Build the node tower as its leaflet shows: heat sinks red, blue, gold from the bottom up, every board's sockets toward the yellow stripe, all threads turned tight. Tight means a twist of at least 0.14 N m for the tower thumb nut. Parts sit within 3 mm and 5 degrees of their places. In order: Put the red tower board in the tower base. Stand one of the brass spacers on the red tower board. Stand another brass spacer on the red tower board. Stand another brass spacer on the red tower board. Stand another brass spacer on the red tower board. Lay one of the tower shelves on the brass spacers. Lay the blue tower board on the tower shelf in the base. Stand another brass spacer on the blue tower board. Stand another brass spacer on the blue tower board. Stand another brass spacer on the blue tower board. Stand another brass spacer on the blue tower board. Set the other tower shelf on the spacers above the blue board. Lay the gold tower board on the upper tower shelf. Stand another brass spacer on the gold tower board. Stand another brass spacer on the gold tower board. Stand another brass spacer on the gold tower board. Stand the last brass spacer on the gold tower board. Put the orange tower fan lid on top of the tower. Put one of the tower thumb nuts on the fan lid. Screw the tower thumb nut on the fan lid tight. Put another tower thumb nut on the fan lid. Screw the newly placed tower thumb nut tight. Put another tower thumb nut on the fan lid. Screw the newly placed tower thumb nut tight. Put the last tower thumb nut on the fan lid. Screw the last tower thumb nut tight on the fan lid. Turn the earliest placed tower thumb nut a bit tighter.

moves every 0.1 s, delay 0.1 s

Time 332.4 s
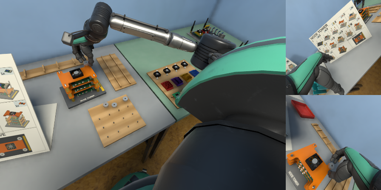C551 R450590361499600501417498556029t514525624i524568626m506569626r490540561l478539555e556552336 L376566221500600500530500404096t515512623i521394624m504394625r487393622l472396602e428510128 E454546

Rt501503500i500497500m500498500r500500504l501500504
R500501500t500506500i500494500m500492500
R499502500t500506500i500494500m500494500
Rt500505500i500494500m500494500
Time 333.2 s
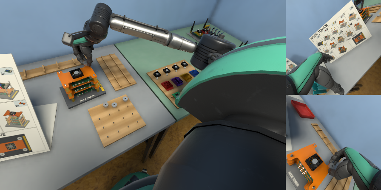C551 R450590361498600501418498557015t515531624i524561626m507561625r490540566l479539559e555552336 L376566221500600500530500405096t515512623i521394624m504394625r487393622l472396602e428510128 E454546

R499502499500520500500t503522492m499491496r500500497
R498502499500530500500t504524491i498488496m500489496r500500497l501501497e483505502
R497501499500536500500t506524491i498487496m500488495
R497501499500538500500t509524491i498489496r500500497l500500498
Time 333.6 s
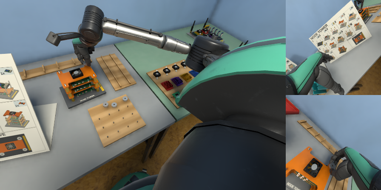C551 R450590361499600501441498580012t509533623i524559625m507561625r490540561l479539555e551554337 L376566221500600500530500404096t515512623i521394624m504394625r487393622l472396602e428510128 E454546

R497501499500539500500t512523492i498491497r500500497l500500498
R498501500500536500500t514521493i498494498m498489495l500500498
R499501500500532499500t512520494i498496499r500501498l500501498
R499501500500521499500t512519494i499497499m499487495r500501498
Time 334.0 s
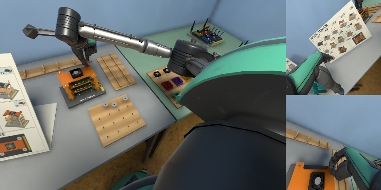C551 R449590361499600501489498599011t510533623i524556624m506563625r490540558l479540553e538558336 L376566221500600500530500404096t515512623i521394624m504394625r487393622l472396602e428510128 E454546

Rt511517495l500501499
R499501500500502500500t511516495r500501499l500501499
Rt511515495i498497498m499488495
Rt509513496i499497499m499490496
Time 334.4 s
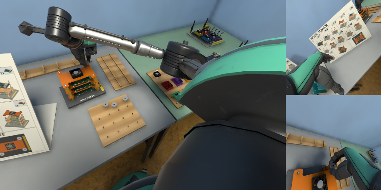C551 R449590361500600502502498600012t512533624i524557625m507563626r490541557l478541551e532559335 L376566221500600500530500404096t515512623i521394624m504394625r487393622l472396602e428510128 E454546

Rt504505499i499499500m500496499
Rt499500500i501500500m501500500r500499500
Rt499499500i500501500m501501500
Rt500498500i500502500m500501500
